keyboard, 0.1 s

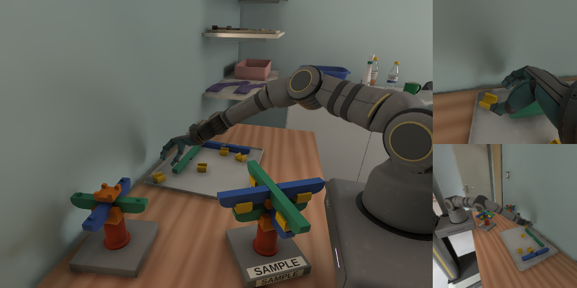R -158 417 771, -49 74 -46, -68 0 73, 47, tips 13 9 104, 18 69 105, 4 69 105. Base. Camera 492, 1 42 91, 100 -2 0

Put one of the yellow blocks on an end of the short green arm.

> a6 f9 s5
